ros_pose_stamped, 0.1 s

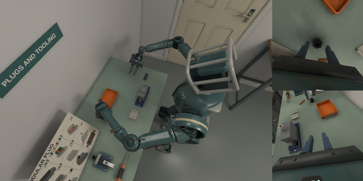R 520 -182 114, 13 80 -59, 99 -17 0, 29. L 576 237 46, 0 -1 -100, -91 -42 0, 54. Base. Camera 257 521 1096, 15 -48 -86, -94 -33 2
right_pose: {position: {x: 0.5204, y: -0.1823, z: 0.1143}, orientation: {x: -0.681, y: -0.576, z: -0.346, w: 0.292}}
right_gripper: {position: 0.0295}
left_pose: {position: {x: 0.5758, y: 0.2369, z: 0.0464}, orientation: {x: 0.843, y: -0.538, z: 0.004, w: 0.003}}
left_gripper: {position: 0.0545}
base: {forward: 0.0000, left: 0.0000, turn_left: 0.000}

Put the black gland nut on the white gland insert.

right_pose: {position: {x: 0.5203, y: -0.1820, z: 0.1145}, orientation: {x: -0.681, y: -0.576, z: -0.345, w: 0.292}}
left_pose: {position: {x: 0.5758, y: 0.2369, z: 0.0384}, orientation: {x: 0.843, y: -0.538, z: 0.004, w: 0.003}}
base: {forward: 0.0000, left: 0.0001, turn_left: 0.000}
